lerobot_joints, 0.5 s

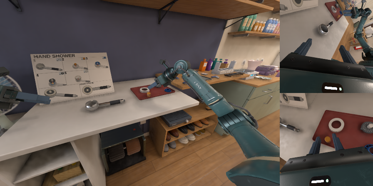R joints 64 51 -31 90 -103 78 -8, 603 -289 80, 62 42 -66, 56 -83 0, 39. L joints 66 45 -30 79 -68 88 -14, 546 213 111, 18 -86 -48, -78 -42 47, 92. Torso joints 246. Base. Head -20 26. Camera 115 -31 304, 84 -31 -45, -34 -94 0
{"right_j1.pos": 63.9, "right_j2.pos": 50.5, "right_j3.pos": -31.4, "right_j4.pos": 90.3, "right_j5.pos": -102.9, "right_j6.pos": 78.1, "right_j7.pos": -8.0, "right_grip.pos": 35, "left_j1.pos": 66.0, "left_j2.pos": 44.9, "left_j3.pos": -29.9, "left_j4.pos": 79.2, "left_j5.pos": -68.4, "left_j6.pos": 87.5, "left_j7.pos": -14.0, "left_grip.pos": 84, "t1.pos": 245.6, "forward.pos": 0.0, "left.pos": 0.0, "turn_left.pos": 0.0, "pan.pos": -20.0, "tilt.pos": 26.5}

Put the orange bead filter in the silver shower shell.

{"right_j1.pos": 59.9, "right_j2.pos": 49.3, "right_j3.pos": -32.7, "right_j4.pos": 89.8, "right_j5.pos": -105.0, "right_j6.pos": 73.4, "right_j7.pos": -8.9, "right_grip.pos": 32, "left_j1.pos": 66.0, "left_j2.pos": 44.9, "left_j3.pos": -29.9, "left_j4.pos": 79.3, "left_j5.pos": -68.4, "left_j6.pos": 87.5, "left_j7.pos": -14.0, "left_grip.pos": 84, "t1.pos": 245.6, "forward.pos": 0.0, "left.pos": -0.1, "turn_left.pos": 0.0, "pan.pos": -19.9, "tilt.pos": 26.5}
